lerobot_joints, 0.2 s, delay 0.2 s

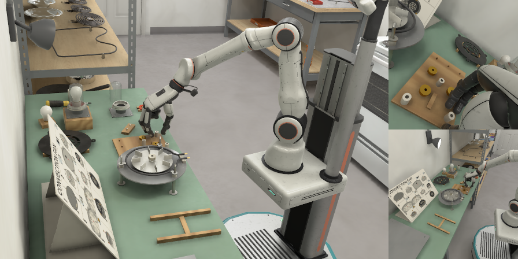R joints 48 6 120 35 38 -81, 484 -315 34, -1 3 -100, 98 -17 -1, 29, tips 21 41 176, 33 91 178, 9 92 178, -14 57 94, -30 55 84. Torso joints 385. Base. Camera 1146 1112 919, -44 -76 -48, -88 47 8
{"j1.pos": 47.8, "j2.pos": 5.8, "j3.pos": 119.8, "j4.pos": 34.6, "j5.pos": 38.2, "j6.pos": -80.7, "grip.pos": 21, "thumb_x.pos": 21.0, "thumb_y.pos": 41.2, "thumb_z.pos": 176.4, "index_x.pos": 33.5, "index_y.pos": 91.4, "index_z.pos": 178.0, "middle_x.pos": 8.9, "middle_y.pos": 91.9, "middle_z.pos": 178.2, "ring_x.pos": -14.2, "ring_y.pos": 56.6, "ring_z.pos": 94.0, "little_x.pos": -30.1, "little_y.pos": 55.4, "little_z.pos": 84.4, "t1.pos": 384.6, "forward.pos": 0.0, "left.pos": 0.0, "turn_left.pos": 0.0}

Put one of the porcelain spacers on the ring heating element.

{"j1.pos": 47.8, "j2.pos": 5.8, "j3.pos": 119.8, "j4.pos": 34.6, "j5.pos": 38.1, "j6.pos": -80.8, "grip.pos": 11, "thumb_x.pos": 21.1, "thumb_y.pos": 47.7, "thumb_z.pos": 176.4, "index_x.pos": 33.5, "index_y.pos": 82.9, "index_z.pos": 178.1, "middle_x.pos": 8.9, "middle_y.pos": 82.0, "middle_z.pos": 178.3, "ring_x.pos": -14.3, "ring_y.pos": 56.6, "ring_z.pos": 93.8, "little_x.pos": -29.5, "little_y.pos": 55.5, "little_z.pos": 84.1, "t1.pos": 384.6, "forward.pos": -0.1, "left.pos": 0.1, "turn_left.pos": 0.0}
